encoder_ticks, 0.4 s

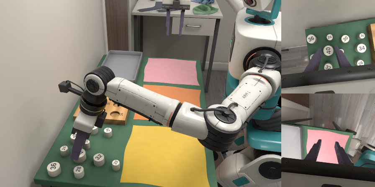R joints 122 53 -99 104 -63 98 -48, 414 -236 998, -1 9 -100, -98 -18 0, 50. L joints 86 72 -74 80 -99 83 18, 546 525 893, 33 6 -94, 17 -98 0, 48. Torso joints 256. Base. Camera 200 1015 1468, 25 -80 -55, -95 -30 0
3438,2652,927,3231,1327,3169,1505,50,3022,2862,1208,2956,916,2990,2247,48,256,0,0,2048

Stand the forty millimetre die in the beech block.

3438,2652,927,3231,1327,3169,1506,50,2996,2868,1201,2965,914,2958,2254,48,256,0,0,2048
